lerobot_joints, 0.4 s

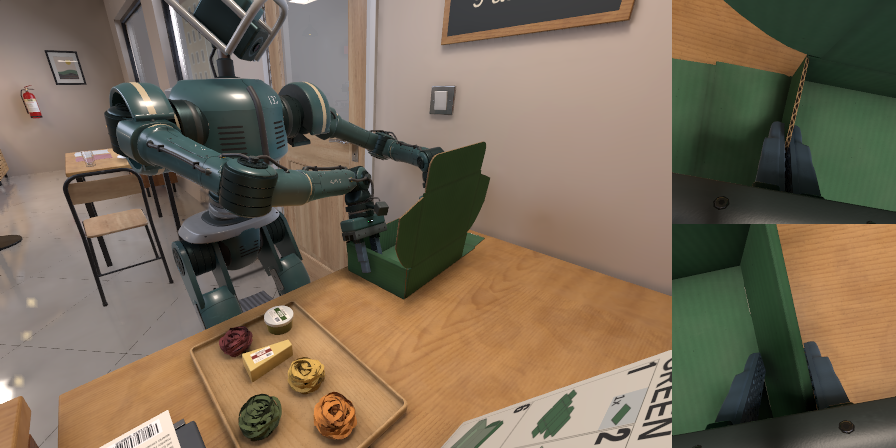R joints 76 -9 -102 87 56 -90 102, 396 110 840, 37 -11 -92, -5 -99 10, 37. L joints 25 65 -32 109 59 -77 26, 456 361 855, 31 -3 -95, -9 -100 0, 2. Torso joints 390. Base. Camera 798 -419 1235, -64 65 -40, 72 69 -2
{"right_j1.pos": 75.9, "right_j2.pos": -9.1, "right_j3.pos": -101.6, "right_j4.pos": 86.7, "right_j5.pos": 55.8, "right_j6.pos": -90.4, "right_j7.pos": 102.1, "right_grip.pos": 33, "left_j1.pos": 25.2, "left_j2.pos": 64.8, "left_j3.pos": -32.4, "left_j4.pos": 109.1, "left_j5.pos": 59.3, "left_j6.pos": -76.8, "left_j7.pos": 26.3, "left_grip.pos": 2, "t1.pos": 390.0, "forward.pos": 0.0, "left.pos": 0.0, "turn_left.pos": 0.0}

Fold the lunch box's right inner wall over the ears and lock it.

{"right_j1.pos": 75.5, "right_j2.pos": -8.8, "right_j3.pos": -102.6, "right_j4.pos": 86.1, "right_j5.pos": 56.3, "right_j6.pos": -90.2, "right_j7.pos": 101.8, "right_grip.pos": 37, "left_j1.pos": 25.4, "left_j2.pos": 64.7, "left_j3.pos": -32.4, "left_j4.pos": 108.8, "left_j5.pos": 58.6, "left_j6.pos": -77.1, "left_j7.pos": 26.9, "left_grip.pos": 0, "t1.pos": 389.1, "forward.pos": 0.1, "left.pos": 0.0, "turn_left.pos": 0.0}
